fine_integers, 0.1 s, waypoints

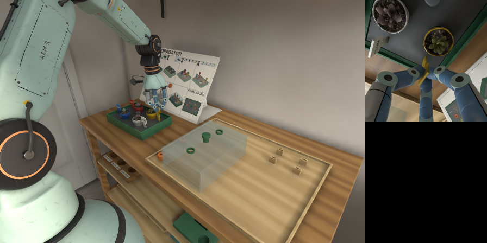R 182 -500 87, -7 -2 -100, 6 -100 1, 1, tips 0 -10 147, 6 3 146, -7 4 146. Base. Camera -474 -19 474, 63 -60 -49, -70 -72 -3
18201,-50029,8728,31231,941,-1058,62,0,-1034,14665,585,347,14631,-677,383,14573,0,0,0

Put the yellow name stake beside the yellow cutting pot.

18121,-50101,7690,31166,812,-1098,0,0,99,14050,-129,-533,14093,31,-419,14062,-12,-4,-2
